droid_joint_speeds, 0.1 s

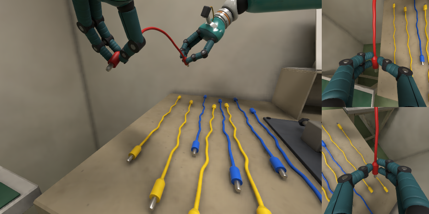R joints 77 82 -42 76 126 -77 -6, 584 -325 201, 21 65 -73, 91 14 39, 8, tips 0 -13 145, 12 11 146, -12 13 147. L joints 115 33 -70 123 55 -97 152, 450 -75 205, 67 -19 -72, -62 -68 -39, 7, tips 0 12 145, 12 -11 146, -12 -13 147. Torso joints 419. Base. Head -25 20. Camera 185 -39 192, 85 -40 -34, -42 -91 0

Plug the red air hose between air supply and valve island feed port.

[-0.04, 0.04, 0.02, 0.03, 0.03, 0.01, -0.02, 1.00, 0.000, 0.000, 0.000, 0.000, 0.000, 0.000, 0.000, 0.000, 0.000, 0.02, -0.04, 0.00, -0.01, 0.01, -0.03, 0.02, 1.00, 0.000, 0.000, 0.000, 0.000, 0.000, 0.000, 0.000, 0.000, 0.000, 0.000, -0.020, -0.020, -0.06, 0.00, 0.00]
